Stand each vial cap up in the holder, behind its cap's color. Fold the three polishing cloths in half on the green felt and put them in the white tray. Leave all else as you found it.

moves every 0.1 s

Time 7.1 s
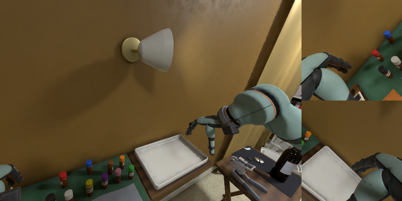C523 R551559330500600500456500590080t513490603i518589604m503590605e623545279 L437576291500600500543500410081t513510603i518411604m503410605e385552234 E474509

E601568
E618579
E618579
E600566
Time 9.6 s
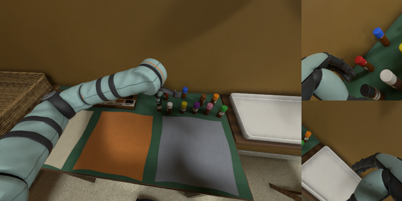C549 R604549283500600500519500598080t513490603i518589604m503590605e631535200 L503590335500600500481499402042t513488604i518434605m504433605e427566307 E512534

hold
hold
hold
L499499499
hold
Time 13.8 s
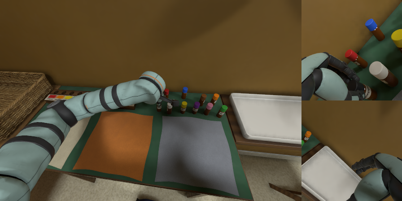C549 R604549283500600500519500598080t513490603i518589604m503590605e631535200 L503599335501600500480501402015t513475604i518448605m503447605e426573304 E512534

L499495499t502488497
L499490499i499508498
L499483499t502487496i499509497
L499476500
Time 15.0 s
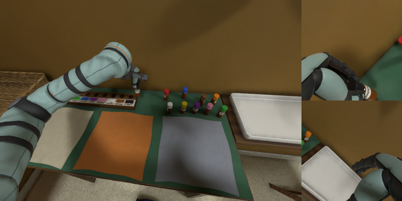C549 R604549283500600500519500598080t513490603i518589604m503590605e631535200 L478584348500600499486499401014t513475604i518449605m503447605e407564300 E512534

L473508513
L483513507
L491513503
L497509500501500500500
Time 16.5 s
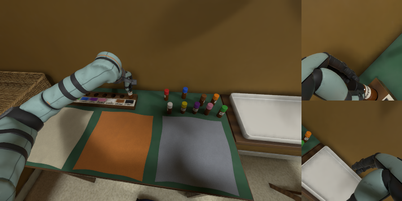C549 R604549283500600500519500598080t513490603i518589604m503590605e631535200 L470593352500600500487500401014t513475604i517449605m503447605e402569296 E512534

L499503499
L499503499
L499503499
L500503499
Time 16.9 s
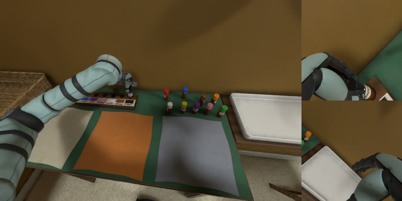C549 R604549283500600500519500598080t513490603i518589604m503590605e631535200 L470595352499600500487500401014t513475604i517449605m503447605e402570296 E512534

L500503499
L499503499
L499503499
L499504499
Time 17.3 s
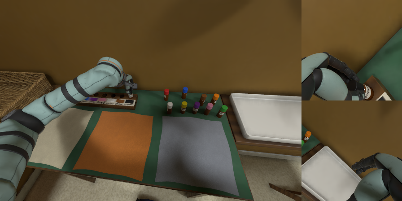C549 R604549283500600500519500598080t513490603i518589604m503590605e631535200 L470597352500600500487500401014t513475604i517449605m503447605e402571295 E512534

L499504499
L500504499
L500498500
L499498500
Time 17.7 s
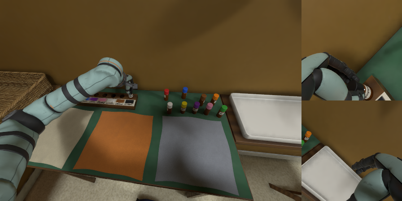C549 R604549283500600500519500598080t513490603i518589604m503590605e631535200 L470597353500600500487500401014t513475604i517449605m503448605e402571295 E512534

hold
hold
hold
hold
Lt501492498i500506498m500503499
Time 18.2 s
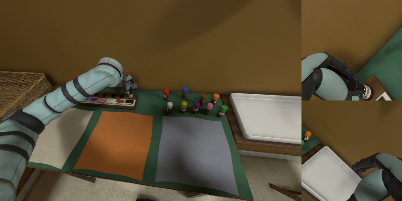C549 R604549283500600500519500598080t513490603i518589604m503590605e631535200 L470597352500600500487500401014t513475604i517449605m503448605e402571295 E512534

L500499499t500499500i500501500m500501500
Lt500501500i500499500m500499500
Lt500501500i500498500m500498500
Lt500502500i500498500m500497500
Lt500502500i500497500m500497500
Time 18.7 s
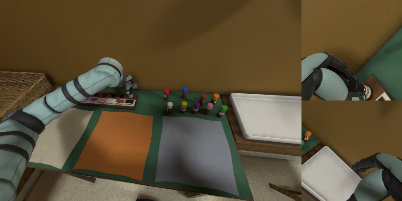C549 R604549283500600500519500598080t513490603i518589604m503590605e631535200 L470597352500600500487500401019t513478604i518447605m503446605e402571295 E512534

Lt500508500i500491500m500492500
Lt500509500i500489500m500490500
Li500491500
Li500495500
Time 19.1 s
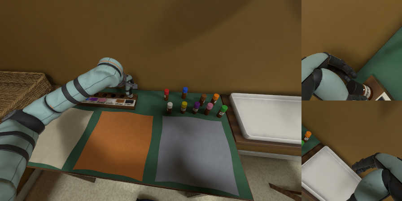C549 R604549283500600500519500598080t513490603i518589604m503590605e631535200 L470597352500600500487500401037t513486604i518436605m503436605e402571295 E512534

Lm500498500
hold
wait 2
L499492499
L499485499
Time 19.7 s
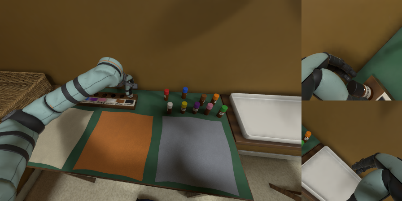C549 R604549283500600500519500598080t513490603i518589604m503590605e631535200 L470596352500600500487500401040t513487604i518435605m503434605e402571295 E512534

L500478499
L503473498
L513473493
L524478487500501500500
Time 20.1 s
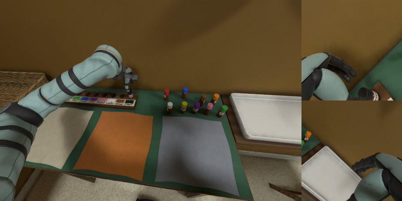C549 R604549283500600500519500598080t513490603i518589604m503590605e631535200 L473586351500600500487500401040t513487604i518435605m503434605e404565299 E512534

L534487483500502500500
L540494480500502499500
L542497479500502499500
L542499479500502500500
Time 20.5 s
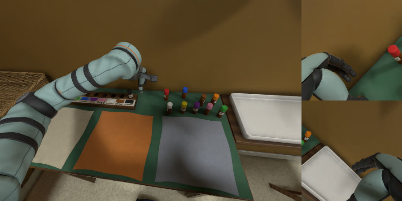C549 R604549283500600500519500598080t513490603i518589604m503590605e631535200 L489583343500600500484500401040t513487604i518435605m503434605e416562305 E512534

L542499479500502500500
L541499479500502499500e538501509
L540503480500502499500e537505506
L536510482500502500500e534507502
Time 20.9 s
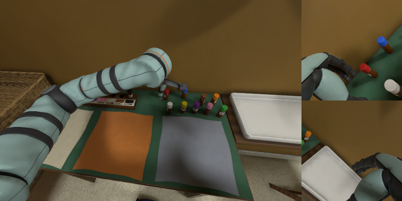C549 R604549283500600500519500598080t513490603i518589604m503590605e631535200 L508584335500600500482500402040t513487604i518435605m503434605e431561309 E512534

L524519487
L510527493
L502527497
L499521499
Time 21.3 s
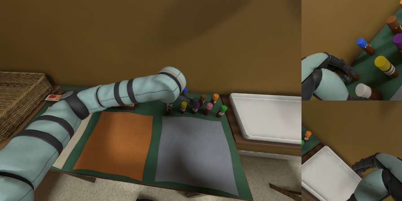C549 R604549283500600500519500598080t513490603i518589604m503590605e631535200 L515595331500600500481500402040t513487604i518435605m503434605e437568308 E512534

L499513499
L499506499
L499502499
hold
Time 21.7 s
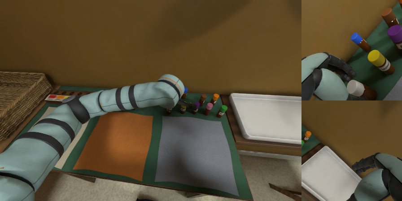C549 R604549283500600500519500598080t513490603i518589604m503590605e631535200 L515599331500600500481500402040t513487604i518435605m503434605e437571307 E512534

hold
hold
Lt500495500i500505500m500504500
hold
Lt500495500i500505500m500504500
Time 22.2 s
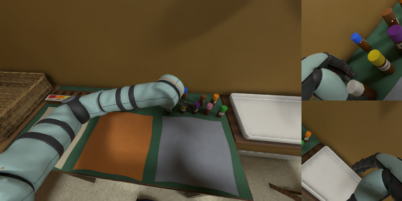C549 R604549283500600500519500598080t513490603i518589604m503590605e631535200 L515599331500600500481500402034t513484604i518438605m503437605e437571307 E512534

Lt500496500i500505500m500504500
Lt500496500i500505500m500504500
Lt500496500i500505500m500504500
Lt500496500i500505500m500504500
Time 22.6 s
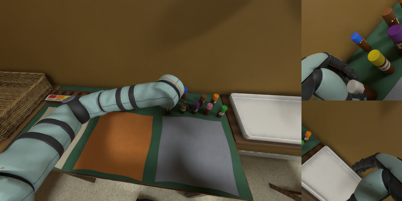C549 R604549283500600500519500598080t513490603i518589604m503590605e631535200 L515599331500600500481500402025t513480604i518444605m503442605e437571307 E512534

Lt500496500i500505500m500504500
Lt500496500i500505500m500504500
Lt500496500i500506500m500504500
Lt500501500i500501500m500504501
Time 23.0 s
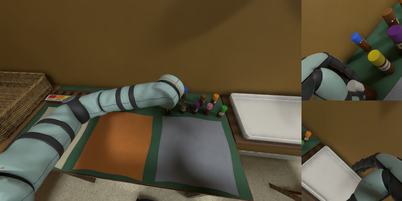C549 R604549283500600500519500598080t513490603i518589604m503590605e631535200 L515599331500600500481500402018t513477605i518448606m503446605e437571307 E512534

Li500500499m500504500
Lt500495499i500505499m501500500
Lt501488497i499508498m500501499
Lt501484496i499510497m500502498
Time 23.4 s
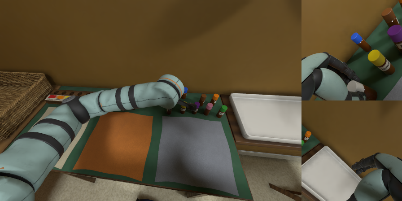C549 R604549283500600500519500598080t513490603i518589604m503590605e631535200 L515599332500600500481500402016t513477605i518449606m504447605e437571307 E512534

Lt501486496
hold
Li500509497m501504499
Li500510497
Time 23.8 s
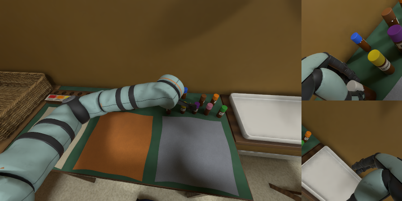C549 R604549283500600500519500598080t513490603i518589604m503590605e631535200 L515599331500600500481500402015t512476604i518450606m503447605e437571307 E512534

hold
Lt502487496
L499495499
L499488499
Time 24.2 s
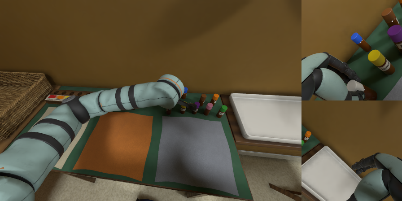C549 R604549283500600500519500598080t513490603i518589604m503590605e631535200 L515599331500600500481500402014t512476604i519450606m504447605e437571307 E512534

L499480499
L499472499
L496465500
L492458502
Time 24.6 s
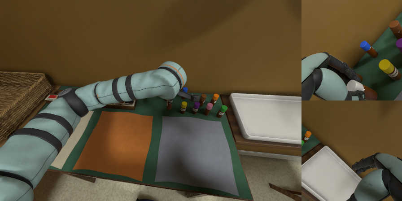C549 R604549283500600500519500598080t513490603i518589604m503590605e631535200 L514588332500600500481500402014t512476604i519450606m504447605e437563309 E512534

L482461505499499500500
L467471510
L456483515500499500500t503486496i498511496m500505498e465498495
L452493516500498500500t503484495i498512495m500506497e462508491
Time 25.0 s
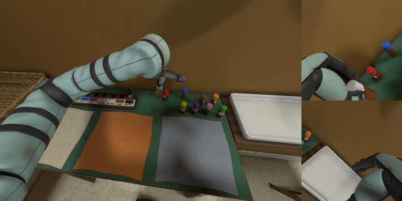C549 R604550283500600500519500598080t513490603i518589604m503590605e631535200 L502575336500600500482500402014t512476604i519450606m504447605e426556309 E512534

L451498516500498500500
L451499517
L451498517500499500500t503483495m500505498
L451498516500498500500e467507483
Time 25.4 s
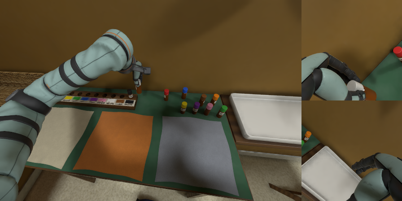C549 R604549283500600500519500598080t513490603i518589604m503590605e631536200 L481575344501600500484500401014t513476604i518450606m504448605e409559303 E512534

L450499516e470507482
L450499516500498501500e471505482
L451501516e474505481
L453506516e478507481
